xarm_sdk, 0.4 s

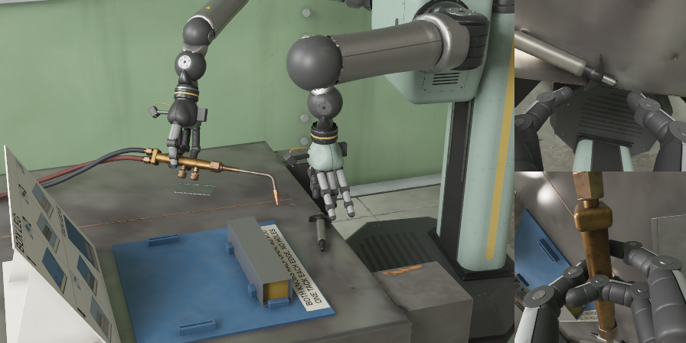R 625 -43 561, 20 46 -86, -43 -75 -51, 0, tips 0 -16 147, 23 13 146, 0 -20 106, -23 16 147. L 309 123 515, -1 1 -100, 18 -98 -1, 57, tips 0 38 145, 23 -103 129, 0 -37 147, -23 -100 131. Base. Camera 697 1677 1330, -14 -90 -42, -99 16 -1
right.set_servo_cartesian([625.3, -43.4, 561.1, -149.6, 2.8, -28.5])
right.set_gripper_position(0)
right.move_thumb(0.0, -15.9, 147.2)
right.move_index(23.0, 13.2, 146.2)
right.move_middle(0.0, -19.5, 106.3)
right.move_ring(-23.0, 15.9, 147.3)
left.set_servo_cartesian([309.3, 123.2, 515.0, -179.5, 0.2, 10.5])
left.set_gripper_position(385)
left.move_thumb(0.0, 38.0, 144.7)
left.move_index(23.0, -102.8, 129.0)
left.move_middle(0.0, -36.8, 146.5)
left.move_ring(-23.0, -100.2, 131.3)
base.move(0.0, 0.0, 0.0)

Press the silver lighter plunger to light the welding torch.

right.set_servo_cartesian([612.8, 27.5, 566.6, -148.5, 1.9, -32.2])
right.move_thumb(0.0, 5.3, 138.3)
right.move_index(23.0, 2.5, 142.1)
right.move_middle(0.0, -26.7, 105.2)
right.move_ring(-23.0, 2.0, 140.9)
left.set_servo_cartesian([308.8, 124.1, 499.5, -179.5, 0.2, 9.5])
left.set_gripper_position(386)
left.move_thumb(0.0, 38.5, 144.4)
left.move_index(23.0, -102.1, 129.1)
left.move_middle(0.0, -36.6, 146.3)
left.move_ring(-23.0, -103.5, 129.1)
